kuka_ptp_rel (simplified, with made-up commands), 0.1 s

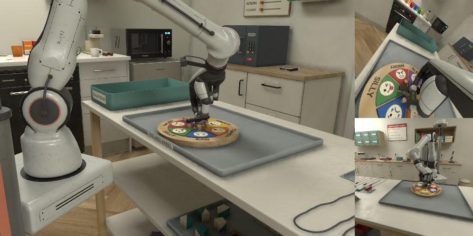R joints 48 12 109 20 78 -131, 470 -256 66, 0 1 -100, 75 66 0, 7, tips 25 46 154, 25 85 157, 9 62 98, -14 58 88, -30 57 79. Torso joints 376. Base. Camera -505 -677 366, 85 44 -28, 46 -89 1

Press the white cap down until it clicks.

PTP_REL {A1 0.01, A2 -0.02, A3 -0.04, A4 -0.03, A5 0.05, A6 0.02}
GRIP(4.5)
